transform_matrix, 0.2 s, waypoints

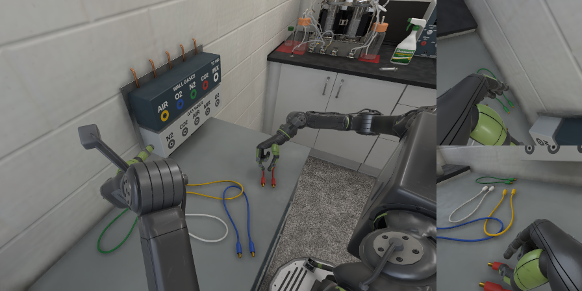R 418 -64 55, -36 61 -71, 86 51 0, 2, tips 16 33 122, 17 57 123, 6 44 74, -10 40 66, -21 39 59. L 532 360 342, 69 -62 -37, -37 -74 56, 96, tips 15 12 123, 21 -106 124, 4 -106 125, -13 -107 122, -28 -104 102. Base. Camera 158 482 694, 51 -55 -66, -76 -65 -4
right matrix: -0.361 0.859 -0.363 0.418 0.608 0.512 0.607 -0.064 0.708 -0.002 -0.707 0.055; gripper: 0.002; thumb: 0.016 0.033 0.122; index: 0.017 0.057 0.123; middle: 0.006 0.044 0.074; ring: -0.010 0.040 0.066; little: -0.021 0.039 0.059
left matrix: 0.621 -0.373 0.689 0.532 0.246 -0.742 -0.624 0.360 0.744 0.557 -0.369 0.342; gripper: 0.096; thumb: 0.015 0.012 0.123; index: 0.021 -0.106 0.124; middle: 0.004 -0.106 0.125; ring: -0.013 -0.107 0.122; little: -0.028 -0.104 0.102
base: 0.000 0.000 0.000

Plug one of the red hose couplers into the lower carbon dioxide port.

right matrix: -0.367 0.855 -0.368 0.417 0.599 0.519 0.610 -0.052 0.712 0.003 -0.702 0.039; gripper: 0.017; thumb: 0.015 0.024 0.125; index: 0.014 0.069 0.126; little: -0.021 0.039 0.060
left matrix: 0.621 -0.374 0.689 0.532 0.245 -0.742 -0.623 0.360 0.745 0.556 -0.369 0.342
